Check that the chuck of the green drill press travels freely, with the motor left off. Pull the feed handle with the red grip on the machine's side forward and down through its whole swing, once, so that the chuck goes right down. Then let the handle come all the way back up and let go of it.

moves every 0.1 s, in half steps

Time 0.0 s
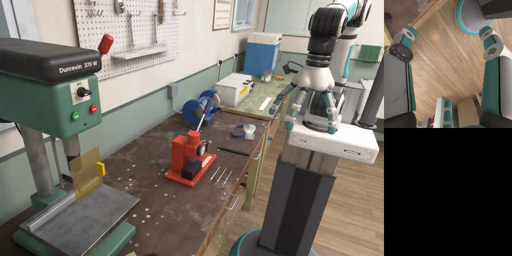C525 R583567422500600500590500457158t500410647i585472647m553573647r447573647l415472647e641495504

R500498502
R488494504498502502500t500504500i496501500m498497500r502497500l504501500
R472486507494504504500t500507500i493502500m496494500r504494500l507502500
R452476511490508508500t500510500i491503500m494492500r506492500l509503500
R434468516488512512500t500510500i491503500m494492500r506492500l509503500
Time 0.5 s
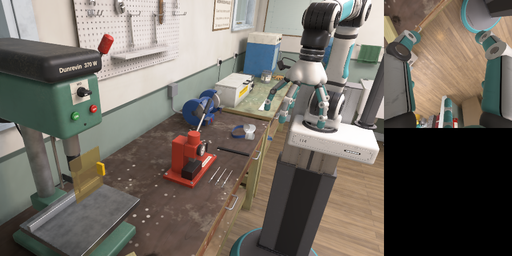C525 R575563423495600495588502453146t500419647i577475647m548565647r452565647l423475647e642495505

R418462518484516514500t500509500i490503500m494492500r506492500l510503500
R408456519482518517500t500506500i490504500m494491500r506491500l510504500
R404452519483518518500t500505500i490504500m494491500r506491500l510504500
R402454519483518518500t500505500i490503500m494491500r506491500l510503500
R402456519481518519500t500506500i490503500m493491500r507491500l510503500
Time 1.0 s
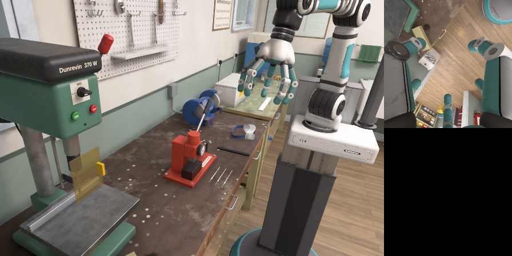C525 R549551427479596481578505438118t500430647i562480647m538553647r461553647l438480647e640495505

R402454519481518519500t500507500i489503500m493491500r507491500l511503500
R404454519483518518500t500508500i489503500m493491500r507491500l511503500
R404456519483518518500t500509500i489504500m493491500r507491500l511504500
R402456519481518519500t500509500i489504500m493491500r507491500l511504500
R402458519481518519500t500509500i489504500m493491500r507491500l511504500
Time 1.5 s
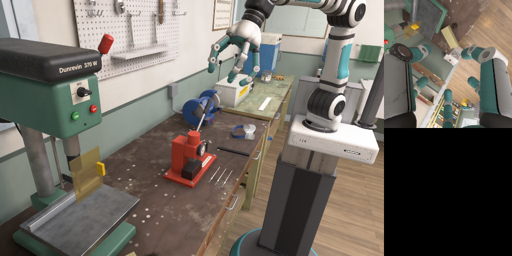C525 R522539431460586470566505425087t500442647i546485647m528539647r472539647l454485647e635496502

R402458519481518519500t500509500i495502500m497495500r503495500l505502500
R402458517481520519500t500510500i495502500m497496500r503496500l505502500
R400460517483520518500t500510500
R402460515483518518500t500506500
R402462515481518521500m499499499r501499499
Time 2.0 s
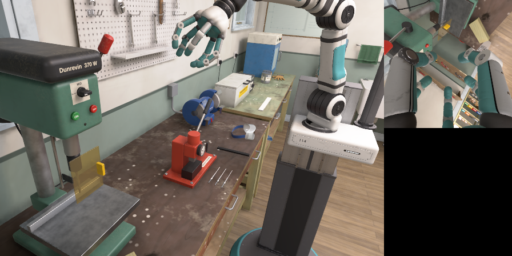C525 R497529434443574465553501415070t500455647i540487647m525534647r475534647l460487647e624498498

R400464515481518521500t500505498i494502498m496495498r504495498l506502498
R400468515483518518500t500503500i500500499m500500499r500500499l500500499
R398470515482518517500t500502500i501499500l499499500
R396474513484516516500m502502501r498502501
R396478511486512514500
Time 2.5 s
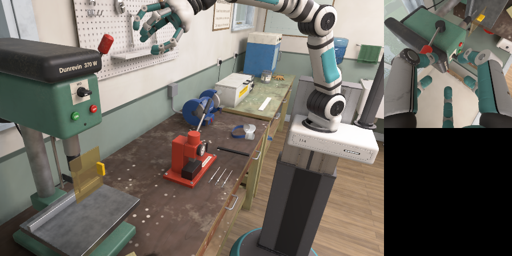C525 R465519438426557465538493408067t500458647i539487647m524534646r476534646l461487647e608504494

R402488509490510510500
R410498507492508508500
R424508502494504506500
R440518500
R458522497
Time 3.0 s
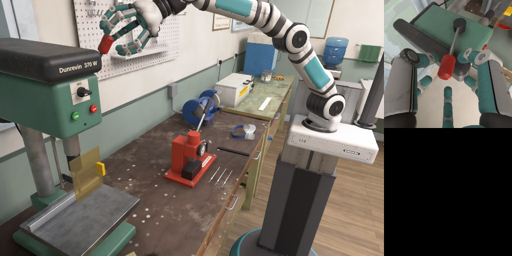C525 R443522438422552466534490407068t500458647i540487647m525534647r475534647l460487647e586519489

R472520497
R484514496
R492510498
R498506500
hold
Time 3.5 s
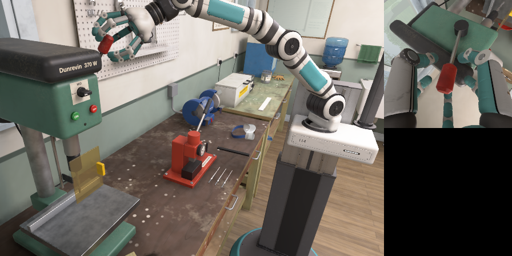C525 R439526438422552466534490407068t500458647i540487647m525534647r475534647l460487647e581524488

hold
hold
hold
hold
R508494502
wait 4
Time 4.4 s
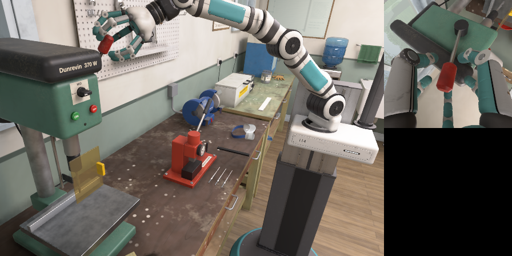C525 R439525438422552466534490407068t500458647i540487647m525534647r475534647l460487647e581524488

Rt500503500i497501500m498498500r502498500l503501500
Rt500507500i494502500m496495500r504495500l506502500
Rt500509500i491503500m494492500r506492500l509503500
Rt500511500i490504500m494491500r506491500l510504500
Rt500511500i489504500m493491500r507491500l511504500
Rt500511500i489504500m493490500r507490500l512504500
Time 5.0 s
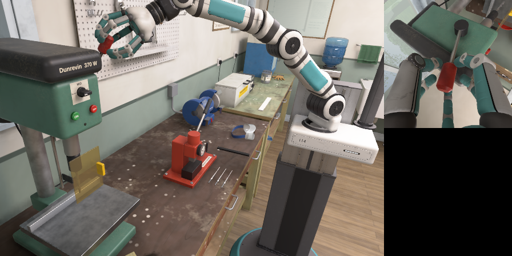C525 R439525438422552466534490407044t500471647i529491647m518524647r482524647l471491647e581524488

Rt500511500i488504500m493490500r507490500l512504500
Rt500503499i496501498m497496498r503496498l504501498
Rt500505497i491503495m495494495r505493495l508502495
Rt500509494i485504491m493490492r509488491l514504491
R508498500500500502500t500508496i487504494m495493496r507490494l511504494
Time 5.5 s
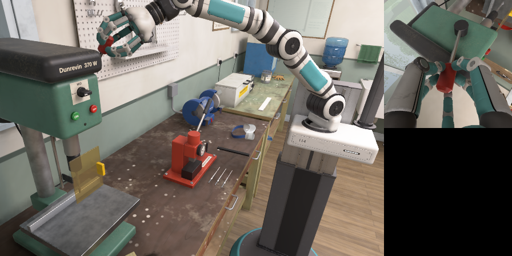C525 R439525438422552466534490407028t500479646i523493646m512517645r486519646l478493646e581524488

R516502496502498506500m497494497
R528508491504494510500i487504493m496494496r507489493l512504494
R540520485508492516500t500508495i485504492m495492495r508488492l513504493
R547532481511490522500t500510495i483505491m494491494r509486491l515504492
R553544478515488526500t500510495i483506491m493490494r509485491
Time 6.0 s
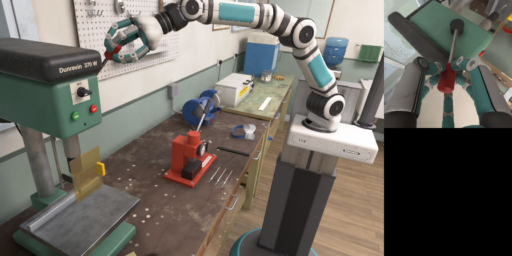C525 R445530434418545465539500408027t500479645i522492646m512516645r487519646l479494645e593513490

R553552478517488530500
R549560481517490530500
R544566483517492530500
R538570485517494530500m491490493r507483490l513502494
R532574487519496529500
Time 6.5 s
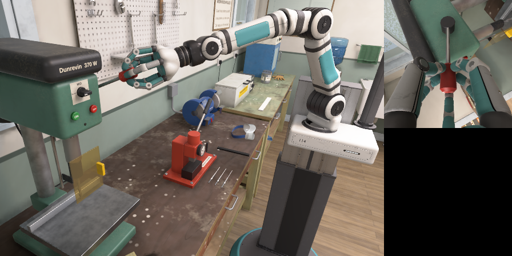C525 R456546430410526464543527414028t500480645i520493646m513517646r488521647l480496644e604506491

R528576487519498527500
R520578491519498527500i486506492m490489492r506481490l513500494
R512580496521500527500
R506582498521502525500i487507492m489490491r505480489
R498582502521504525500
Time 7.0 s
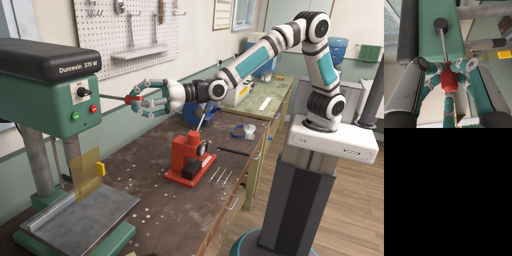C525 R459564428405506469529554421028t500479645i520494645m514516646r489521647l481495644e599510486

R492580506521506525500m488491492r505480489l511500496
R486580508519506523500
R480576513519508523500i488505493m487491491r504479488
R474572515519510523500
R470566515517510524500
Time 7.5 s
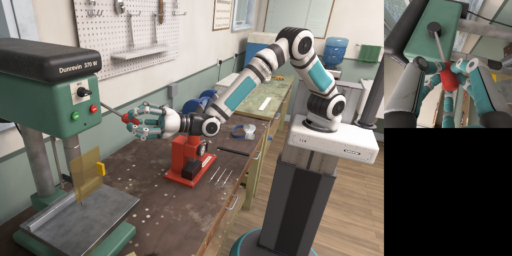C525 R455581430404485476506573432028t500478645i520495645m514517646r487519646l481495644e584524479

R470556515513510520500
R474544515510510516500m486490491r509487492l509500497
R478534513508508512500
R480530511504506510500i488504493m485490490r510489492l509499497
R484524510502506506500
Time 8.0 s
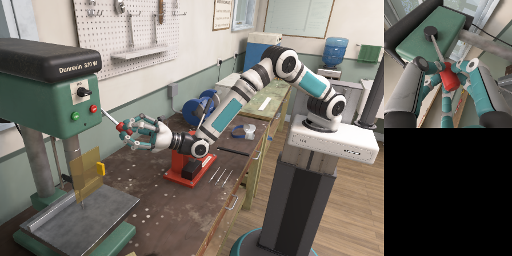C525 R449590433407469481486579440028t500478645i520495645m514517646r485515645l482494644e574539475

R488518508502504504500
R490514508502504502500i488503493m484490490r511490492
R490516508
Rt500512494r512491493
R490514508i488503494r513492493l509501497
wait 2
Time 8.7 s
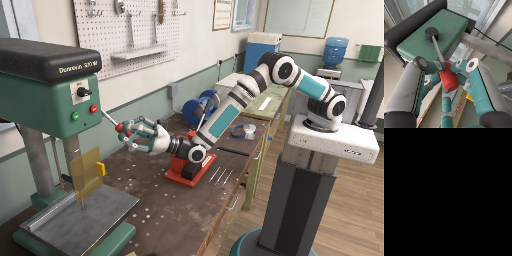C525 R448591433408465483481579442027t500478646i520495645m513517646r485515644l481493644e572543475

R494510506498500490500i488502494r514493493
R500504504496496486500
R510492500493494480500i488501494r515494493
R520480495491492476500l508500498
R530464491487488472500
